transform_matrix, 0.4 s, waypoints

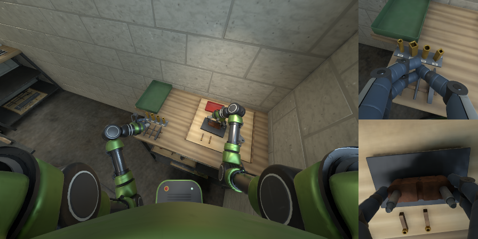R 549 -267 74, 5 -2 -100, -43 -90 0, 91, tips 0 -54 145, 12 52 147, -12 56 146. L 500 219 188, 74 -14 -66, -18 -98 0, 0, tips 0 5 145, 12 -4 146, -12 -4 146. Base. Head 0 58. Camera 105 -2 848, 53 0 -85, 0 -100 0
right matrix: 0.899 -0.434 0.052 0.549 -0.433 -0.901 -0.024 -0.267 0.057 -0.001 -0.998 0.074; gripper: 0.091; thumb: 0.000 -0.054 0.145; index: 0.012 0.052 0.147; middle: -0.012 0.056 0.146
left matrix: 0.652 -0.182 0.736 0.500 -0.122 -0.983 -0.136 0.219 0.748 -0.001 -0.664 0.188; gripper: 0.000; thumb: 0.000 0.005 0.145; index: 0.012 -0.004 0.146; middle: -0.012 -0.004 0.146
base: 0.000 0.000 0.000
head: 0.000 1.011

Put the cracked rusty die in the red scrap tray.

right matrix: 0.899 -0.434 0.053 0.548 -0.433 -0.901 -0.024 -0.268 0.058 -0.002 -0.998 0.122; gripper: 0.076; thumb: 0.000 -0.020 0.142; index: 0.012 0.027 0.145; middle: -0.012 0.024 0.144
left matrix: 0.652 -0.182 0.736 0.499 -0.121 -0.983 -0.136 0.220 0.749 0.000 -0.663 0.189; gripper: 0.001; thumb: 0.000 0.002 0.144; index: 0.012 -0.003 0.146; middle: -0.012 -0.003 0.146
